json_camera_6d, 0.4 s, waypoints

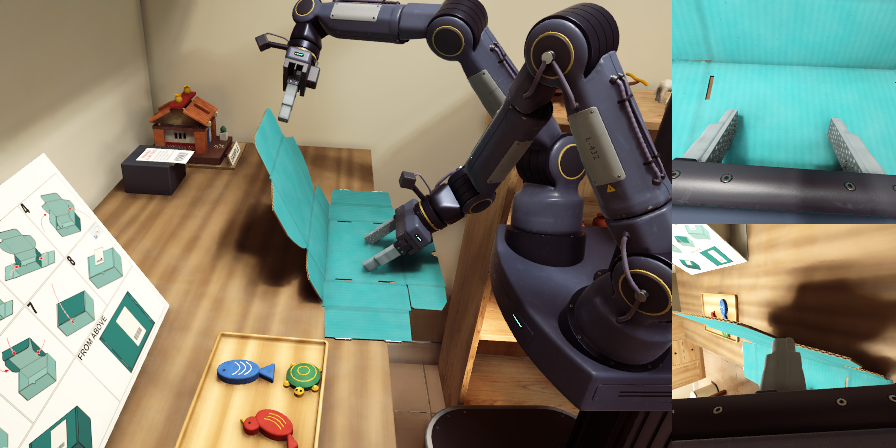R -103 -218 1065, -24 95 -21, -10 19 98, 0. L 68 52 1032, -78 51 36, 8 -48 87, 88. Base. Camera 1393, 5 -87 -49
{"right": {"position": [-0.103, -0.218, 1.065], "rotation": [-0.964, -0.259, -0.051, -0.102, 0.186, 0.977], "gripper": 0.000}, "left": {"position": [0.068, 0.052, 1.032], "rotation": [-0.618, -0.711, -0.336, 0.082, -0.484, 0.871], "gripper": 0.088}, "base": [0.000, 0.000, 0.000]}

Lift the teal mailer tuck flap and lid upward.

{"right": {"position": [-0.037, -0.200, 1.118], "rotation": [-0.880, -0.456, -0.132, -0.096, -0.101, 0.990], "gripper": 0.000}, "left": {"position": [0.069, 0.057, 1.034], "rotation": [-0.630, -0.702, -0.331, 0.081, -0.483, 0.872], "gripper": 0.088}, "base": [0.000, 0.000, 0.000]}
